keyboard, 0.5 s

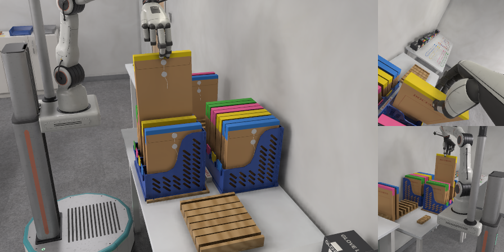R -103 351 1458, 4 100 -1, 27 -2 -96, 25, tips 21 43 177, 33 89 178, 8 89 178, -14 60 80, -31 60 72. Base. Camera 958, 0 42 91, 100 0 0

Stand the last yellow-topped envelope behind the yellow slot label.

> d5 f60 w2 x15
